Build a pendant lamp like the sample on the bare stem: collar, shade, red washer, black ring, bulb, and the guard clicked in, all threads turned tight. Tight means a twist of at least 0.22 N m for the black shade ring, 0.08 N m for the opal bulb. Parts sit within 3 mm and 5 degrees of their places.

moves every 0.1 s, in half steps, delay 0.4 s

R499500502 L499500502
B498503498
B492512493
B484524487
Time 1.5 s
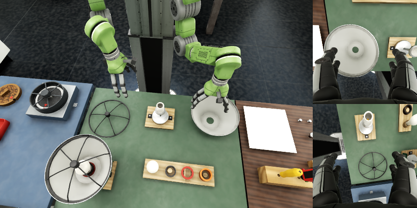C561 R464654365520597489481493402126t518426647i518574647m482574647r482426647e432629437 L558671343497598481401500513126t518574647i518426647m482426647r482574647e533647417

B477535481
B471543476
B467550473
B466553471
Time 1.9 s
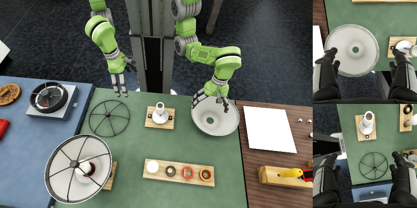C561 R466655367521597489479494402126t518426647i518574647m482574647r482426647e437629440 L559671344498598482401500515126t518574647i518426647m482426647r482574647e537647418

B467552471
B469548473
B472542476
B478533481
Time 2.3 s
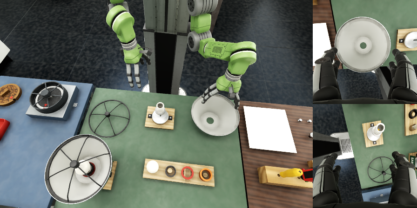C561 R485654381519597487472493404126t518426647i518574647m482574647r482426647e459629455 L576671351495598482402499522126t518574647i518426647m482426647r482574647e557647425

B485523487
B492512493
hold
hold
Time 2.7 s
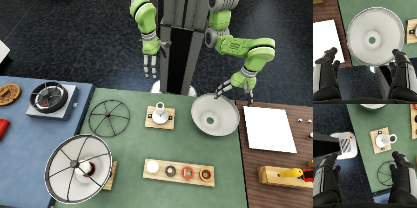C561 R500654390517597486465493407126t518426647i518574647m482574647r482426647e480629466 L589671354494598482404499529126t518574647i518426647m482426647r482574647e576647430

hold
hold
hold
hold
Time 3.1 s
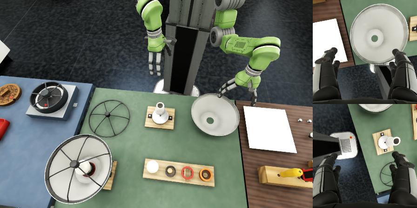C561 R502654392518597486464493407126t518426647i518574647m482574647r482426647e483629468 L590671354494598482405499530126t518574647i518426647m482426647r482574647e579647431

hold
hold
hold
R492498498497488503500t500501500i500499500m500499500r500501500 L498500493497522495500t500499500i500501500m500501500r500499500
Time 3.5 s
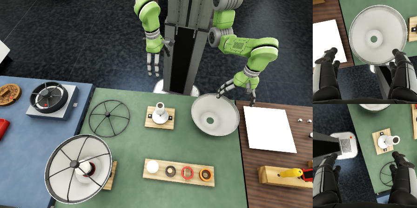C561 R502654392518597486464493407126t518426647i518574647m482574647r482426647e483629468 L590671354494598482405500530126t518574647i518426647m482426647r482574647e579647430

R487496496493474508500t500507500i500494500m500494500r500506500 L499502485497546489500t500493500i500507500m500507500r500493500
R483492493489460513500t500512500i500488500m500488500r500512500 L499506477497570482500t500488500i500512500m500512500r500488500
R480490491486450517500t500511500i500489500m500489500r500511500 L500508473497588478500t500489500i500512500m500512500r500488500
R474490490486440519500t500509499i500489499m500489499r500511499 L500506468495600477500t500491500i500511500m500511500r500489500
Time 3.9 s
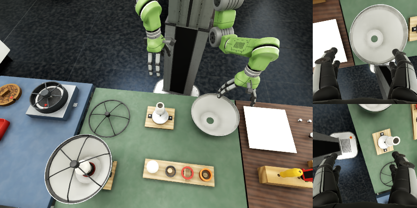C561 R502654391517597486467492406126t518426647i518574647m482574647r482426647e483629468 L590671354494598482406501535126t518574647i518426647m482426647r482574647e579647430

R471488486484432522500t500506500i500489500m500489500r500511500 L498506466495604475500t500494500i500511500m500511500r500489500
R471488486486430525500t500505500i500489500m500489500r500511500 L497504463496604473500t500495500i500511500m500511500r500489500
R471488486488430525500t500505500i500488500m500488500r500512500e501496498 L495504463496606473500t500495500i500511500m500511500r500489500
R469488486487430527500t500506500i500489500m500489500r500511500e502506494 L493504462498606474500t500493500i500510500m500510500r500490500
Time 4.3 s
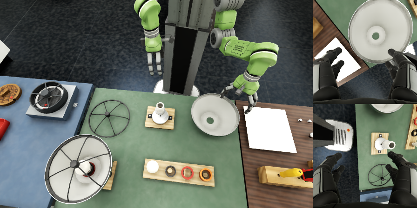C561 R497652389512598482503482402105t518439647i518561647m482561647r482439647e484626469 L590673348498598482445514582106t518561647i518440647m482440647r482560647e580646426

R469486486489430528500t500508500i500489500m500489500r500511500e502506494 L491504462498604474500t500492500i500504500m500504500r500496500e502494488
R470488488491430529500t500509500i500490500m500490500r500510500 L489502461498604474500t500492500i500504500m500504500r500496500
R472488489493432529500t500509500i500495500m500495500r500505500e501500496 L487500460498604472500t500501500e500498487
R471488486494432532500t500509500i500496500m500496500r500504500e501506492 L485500462498604472500t500491500i500521498m500521498r500479498e499500489
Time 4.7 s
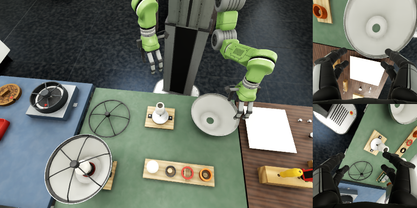C561 R490650386505597477554478419085t518446647i518547647m482547647r482453647e484625468 L590674339502598480521519596086t518554647i518452647m482452647r482548647e580645421

R471488486496432532500t500509500 L485500462498604472500t500500499i500501500m500501500r500499500
R470488488498430533500t500503500i500489499m500489499r500511499e502504494 L484498459499604470500t500498500i500501500m500501500r500499500
R470488488498430533500t500517497i500471493m500471493r500529493e502506494 L482498458499604470500t500500499i500490500m500491500r500510500e498498487
R469488486497432535500t500503499i500497499m500497499r500503499e502508492 L477498459498604468500t500498500
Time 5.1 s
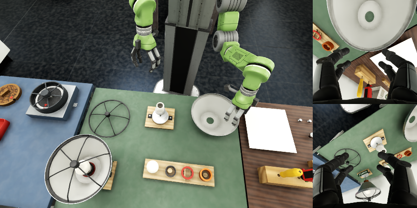C561 R484647383497596472590491458066t518457647i518539647m482539647r482461647e484625467 L587675331505597476584509553074t518549647i518458647m482458647r482542647e580643417

R471488486499434535500t500499500i500508501m500508501r500492501e501504496 L477496461498602468500e497498491
R470488488503434537500t500493501e501506492 L473494460498602466500m500498500
R468488488505434537500e502504494 L473496460498602466500e496496486
R469490486504434539500e502506494 L469494459498602466500
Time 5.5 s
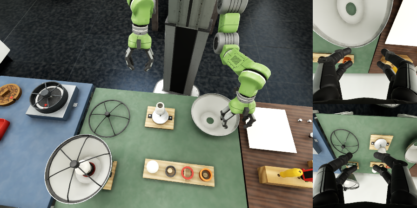C561 R477645379489594467599514507034t518470645i518520644m482520644r482480644e485626466 L583675321506596471597488480072t518545646i518457646m482458647r482543646e579642411

R469490486504434539500e501504498 L469494461497602463500e496498486
R468488488506436540500e501504496 L466492462495602463500
R470490488508438540500e502506494 L465492464496600461500
R468490488510438541500 L462490461494600460500
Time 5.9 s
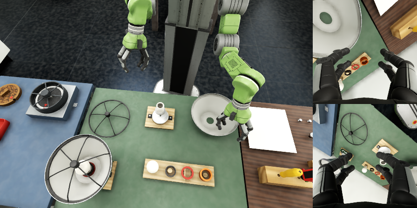C561 R470643376481591462577537552057t518463646i518536647m482536647r482464647e485627465 L577674312506594466552468421072t518544646i518456646m482456646r482544646e578640406

R469492486512438542500 L462490463494600458500
R467490485513438544500e501506492 L459490464493598458500
R469492486513438544500 L457490465493598458500
R467492485515440545500 L454492466491598455500
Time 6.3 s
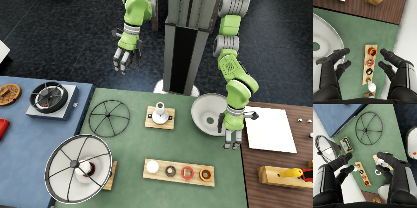C561 R463641372474587458532549581057t518463646i518536647m482536647r482464647e485628464 L569673303505591459475461411072t518544646i518456646m482456646r482544646e576639402

R464492487515442545500 L453494464489596455500
R464494487517444545500 L454528460490584459500
R467496485517446545500 L460564454492568466500
R471498486517452539500e500502500 L472592457494542479500e490494478
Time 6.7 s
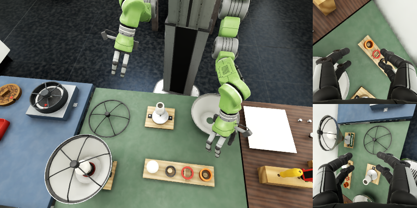C561 R456639369467582454478541588057t518463646i518536647m482536647r482464647e486628463 L560671295501588452414476455072t518544646i518456646m482456646r482544646e573637398

R473498487514460534500e503500497 L482600463495520490500
R480498491510472526500e501494503 L490588474
R487500496507480519500e500498500 L495570482e497506489
R492498499505488512500 L499542489e497494484
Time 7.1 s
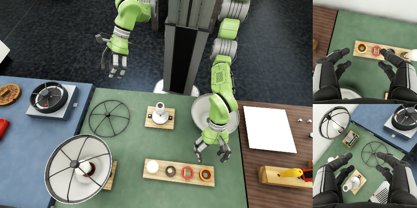C561 R449638365461577450436516575057t518463646i518536647m482536647r482464647e486628463 L551683285498585448400499503072t518544646i518456646m482456646r482544646e571636392

R496498501502492507500 L501526498
R497498501 L500508500
hold
hold
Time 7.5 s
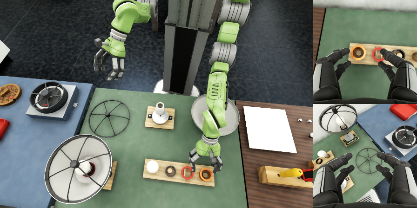C561 R445638363458575448423501564057t518463646i518536647m482536647r482464647e486627463 L549698280497585447400501506072t518544646i518456646m482456646r482544646e569636388

hold
hold
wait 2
R503498505 L501498503
hold
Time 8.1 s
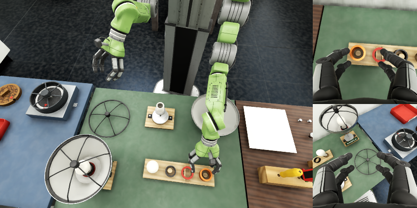C561 R445638363458574448422500562057t518463646i518536647m482536647r482464647e486627463 L549699280497585447400501506072t518544646i518456646m482456646r482544646e569636388

L501498503
hold
L501498503
L503500503
L513506500
L523514495
L526516491501500503500
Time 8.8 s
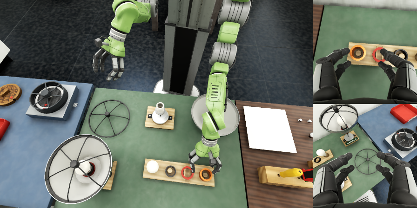C561 R445638363458574448422500562057t518463646i518536647m482536647r482464647e486627463 L549699280497585447400501506072t518544646i518456646m482456646r482544646e569636388

L523512493
L518510497
L511506499
L504500499
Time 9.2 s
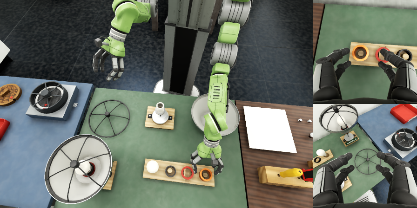C561 R445638363459574448422500562057t518463646i518536647m482536647r482464647e486627463 L553702279497585447400500506072t518544646i518456646m482456646r482544646e571636387

hold
hold
hold
hold
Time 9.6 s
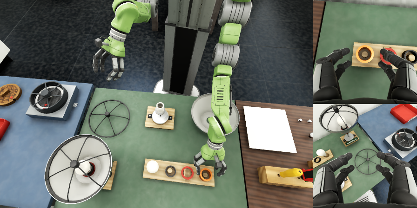C561 R445638363458574448422500562057t518463646i518536647m482536647r482464647e486627463 L556704278496585448400499506072t518544646i518456646m482456646r482544646e572636386

L499514497498500499500t500495500i500505500m500505500r500495500
L498528493
L498532493t500495500i500505500m500505500r500495500
L500528494t500495500i500507500m500507500r500493500
L499528496t500485498i500521497m500521497r500479497
L499526496t500496500i500505500m500505500r500495500
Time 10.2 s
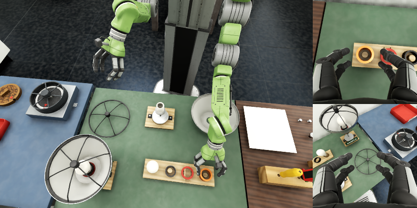C561 R445638363458574448422500562057t518463646i518536647m482536647r482464647e486627463 L556706277497585447400500506069t518542647i518458646m482458647r482542646e571636384

L499518496t500503500i500496500m500496500r500504500
L500514500t500508501i500489501m500489501r500510501
L501510503t500507501i500491501
Lt500502501i500497501r500504501
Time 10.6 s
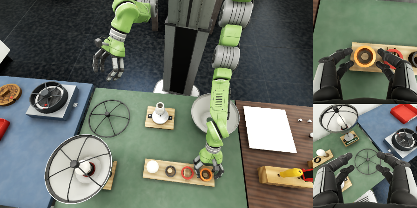C561 R445638363458574448422500562057t518463646i518536647m482536647r482464647e486627463 L555712275497585447400500506045t518531646i518470645m482471646r482530645e571634380

Lt500501500m500495501r500504501
Lt500499500i500501500m500494501
Li500501500r500504501
Lm500494501r500504501
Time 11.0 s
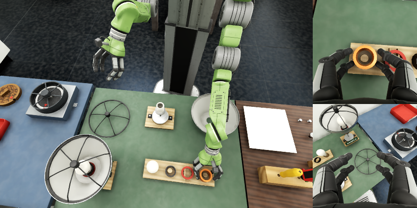C561 R445638364458574448422500562057t518463646i518536647m482536647r482464647e486627463 L555714275497584447400500506062t518539647i518461646m482465646r482536646e570634379

hold
Lr500504501
Lt500497500i500503500m500501501r500499501
Lt500495500i500505500m500504500r500495500
Lt500495500m500505500
Lt500494500i500505500
Lt500494500i500505500m500505500r500495500
Lt500494500i500505500m500505500r500495500
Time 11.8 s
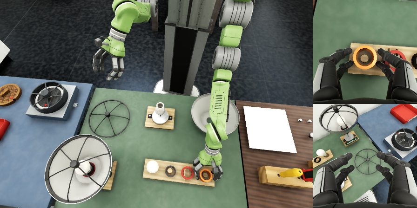C561 R445638364458574448422500562057t518463646i518536647m482536647r482464647e486627463 L555714275497585447400500506057t518536647i518463647m482462647r482538647e570634379

Lt500499500i500501500m500505500r500495500
Lm500505500r500495500
Lm500505500r500495500
Lm500505500r500495500
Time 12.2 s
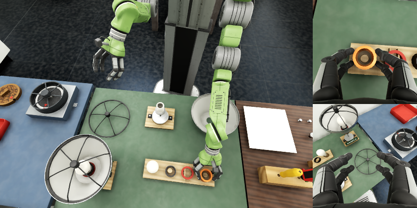C561 R445638363458574448422500562057t518463646i518536647m482536647r482464647e486627463 L555714274497585447400500506047t518530647i518467647m482464647r482535647e570634379

Lm500505500r500494500
Lm500505500
Lm500505500r500494500
Lt500495499i500506499m500506499r500494499
Lt500488497i500516496m500515496r500484496
Lt500482494i500525492m500525492r500475492
L503504505t500481494i500526492m500526492r500473491
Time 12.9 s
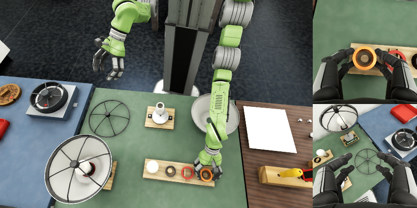C561 R445638363458574448422500562057t518463646i518536647m482536647r482464647e486627463 L555714274497584447400500506047t518530647i518467647m482468647r482531647e570634379

R501498503 L503484505
L501458504
L498432506r500475492
L494418513500504500500
L488404519501506498500
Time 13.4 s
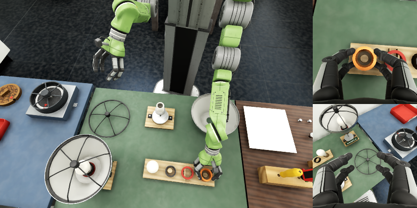C561 R445638363458574448422500562057t518463646i518536647m482536647r482464647e486627463 L555713275497585447400500506042t519527646i518470646m482470646r482529646e571634380

L481392527501510498500
L472394541503512499500
L461406555502516501500
L450426570502520501500
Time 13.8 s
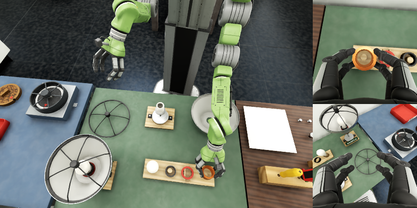C561 R445638363458574448422500562057t518463646i518536647m482536647r482464647e486627463 L554697277496585447400500508041t519527646i518470646m482470646r482528646e571635386

L442446584504522499500
L437464593504524499500
L433478596502524501500
L433488598502524501500
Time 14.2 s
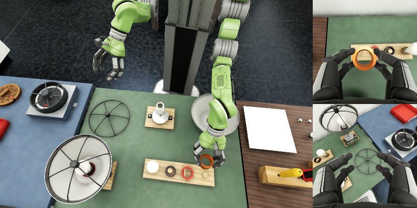C561 R445638363458574448422500562057t518463646i518536647m482536647r482464647e486627463 L546678288490585448402500519041t519527646i518470646m482470646r482528646e571635395

L433492598502524501500
L433492598500526500500
L433492598499526502500
L433492598499526502500
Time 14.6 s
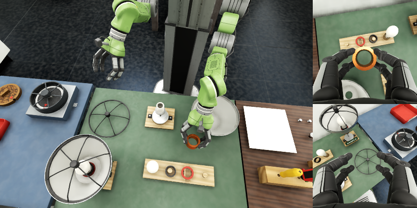C561 R445638364458574448422500563057t518463646i518536647m482536647r482464647e486627463 L532672308482586452406500535041t519527646i518470646m482470646r482528646e571637408

L433492598499524502500
L435500597499522502500
L439510592499520502500
L449518574499514502500
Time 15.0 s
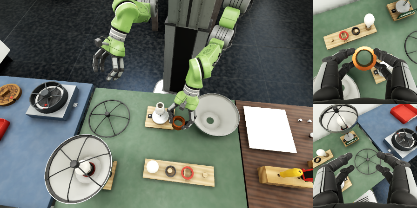C561 R445638363458574448422500562057t518463646i518536647m482536647r482464647e486627463 L518671328474585455414500552041t519527646i518470646m482470646r482528646e574639419

L464524554
L479522533
L490516518
L496506507499502502500
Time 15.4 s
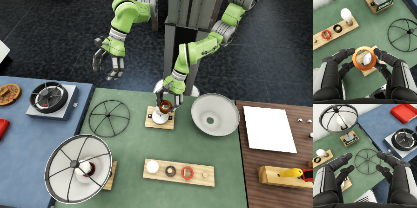C561 R445638364458574448422500562057t518463646i518536647m482536647r482464647e486627463 L505672347467585458422501562041t519527646i518470646m482470646r482528646e578640426

hold
L501498503
hold
hold
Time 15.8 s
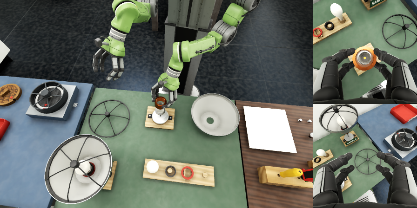C561 R445638363459574448422500562057t518463646i518536647m482536647r482464647e486627463 L502676351466585459423500563041t519527646i518470646m482470646r482528646e579641427

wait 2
L502500501503500499500
L502500501505500497500
L500500500505500497500
L500500500506500496500
L500500500508500496500
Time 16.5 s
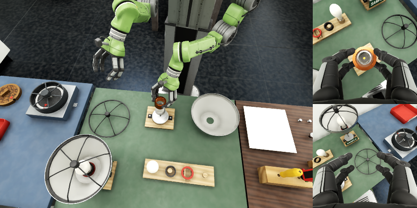C561 R445638363459574448422500562057t518463646i518536647m482536647r482464647e486627463 L502676351466585459423500564041t519527646i518470646m482470646r482528646e579640427

L500500500508500496500
L500502500
L500506500i501525493m501525493r501476492
L501508503i501525493m501525493r501476492
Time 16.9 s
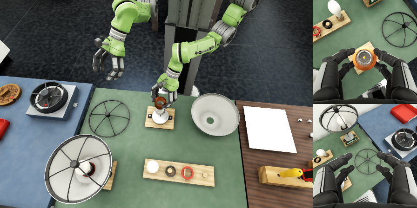C561 R445638363458574448422500562057t518463646i518536647m482536647r482464647e486627463 L502676351468587463423499564041t519527646i518470646m482470646r482528646e577640425

L501508503i501525493m501525493r501476492
L501510503i501524492m501525492r501476492
L501510503i501524492m501525492r501476492
L501510503i501524492m501525492r501476492
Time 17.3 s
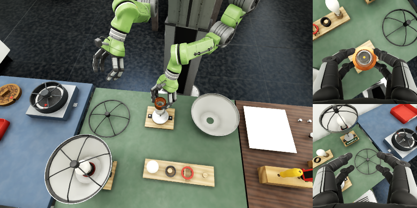C561 R445638363459574448422500562057t518463646i518536647m482536647r482464647e486627463 L502678351470589465423499564041t519527646i518470646m482470646r482528646e576640424

L502508501i501524492m501525492r501476492
L501510503i502524492m502525492r502476492
L501510503i502524493m502525492r502476492
L501510503i502524493m502525492r502476492
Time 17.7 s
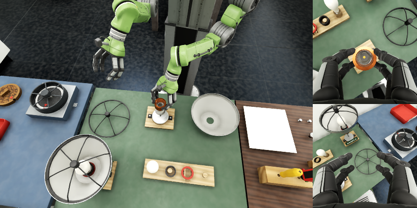C561 R445638363459574448422500562057t518463646i518536647m482536647r482464647e486627463 L502680351470589465423499564041t519527646i518470646m482470646r482528646e576640425

L502508501i502524493m502525492r502476492
L502508501i502524492m502525492r502476492
L501510503i502524492m502525492r502476492
L501510503i502524493m502525492r502476492
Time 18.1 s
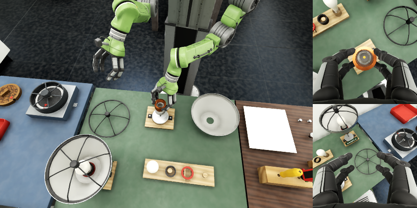C561 R445638363459574448422500562057t518463646i518536647m482536647r482464647e486627463 L502682351470589465423499564041t519527646i518470646m482470646r482528646e576641425

L501510503i502524493m502525492r502476492
L501510503i502524493m502525492r502476492
L501510503i502524493m502525492r502476492
L499508502i502524493m502525492r502476492
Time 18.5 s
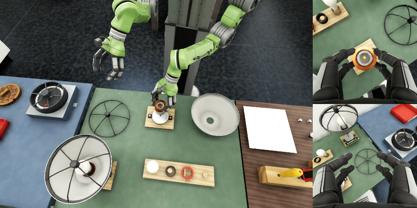C561 R445638363459574448422500562057t518463646i518536647m482536647r482464647e486627463 L502685351470589465423499564041t519527646i518470646m482470646r482528646e577641425

L500508500t499483495i502524493m502525492r502476492
L502510501i502524493m502525492r502476492
L501510503i502524493m502525492r502476492
L501510503i502524493m502525492r502476492
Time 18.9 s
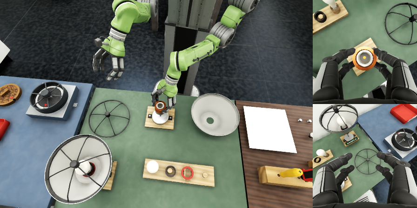C561 R445638363459574448422500562057t518463646i518536647m482536647r482464647e486627463 L502687351470589465423499564041t519527646i518470646m482470646r482528646e577642425

L501508503i502524493m502525492r502476492
L502508501i502524493m502525492r502476492
L502508501i502524493m502525492r502476492
L502508501i502524493m502525492r502476492
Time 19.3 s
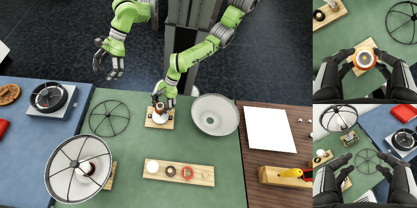C561 R445638363459574448422500562057t518463646i518536647m482536647r482464647e486627463 L502689351470589465423499564041t519527646i518470646m482470646r482528646e577642425

Li502524492m502525492r502476492
L502498501500500500500i502524492m502524492r502476492
L501498503i502524492m502525492r502476492
Li502524492m502525492r502476492
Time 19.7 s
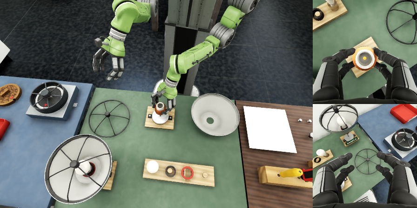C561 R445638364459574448422500562057t518463646i518536647m482536647r482464647e486627463 L502691351469588465423499564041t519527646i518470646m482470646r482528646e577642426

Li502524493m502525492r502476492
Li502524493m502525492r502476492
Li502524493m502525492r502476492
L501500503t499485495i502522493m502523493r502478493
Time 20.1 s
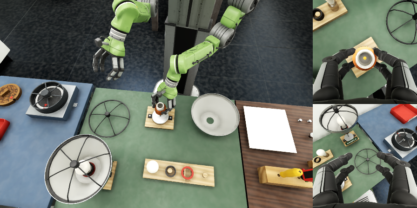C561 R445638363459574448422500562057t518463646i518536647m482536647r482464647e486627463 L502691351469588465423499564041t519527646i518470646m482470646r482528646e577642426

Lt499493498i501510498m501510498r501490498
Lt500501500i500500501m500500501r500500501
Li500499500m500499500r500501500
Lt500501500i500499500m500499500r500501500
Lt500502499i500498499m500498499r500502499
Lt500504500i500497500m500496500r500504500
Lt500507500i500495500m500494500r500506500
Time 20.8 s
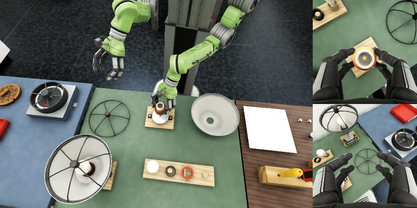C561 R445638364459574448422500562057t518463646i518536647m482536647r482464647e486627463 L502691351469588465423499564045t519529646i518469647m482469647r482530647e577642426

Lm500496500
Lt499503500i500498500m500499500r500503500
Lr500501500
hold
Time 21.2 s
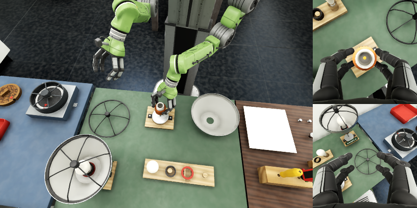C561 R445638363459574448422500562057t518463646i518536647m482536647r482464647e486627463 L502691351469588465423499564052t519533646i518466646m482465646r482533646e577642426

L501496503
L501480503
L502458501
L502428501502498501500
L505406504502494501500
L518416510505476504500
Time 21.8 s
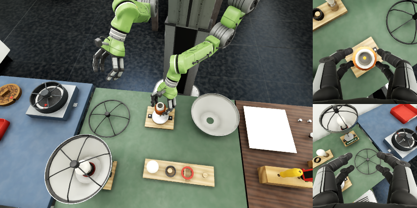C561 R445638363459574448422500562057t518463646i518536647m482536647r482464647e486627463 L502690351469588465423499564057t518536646i518463646m482464646r482536646e577642426

L536446520510452507500
L546478525513436512500
L550494527512432514500
L552504527510432514500
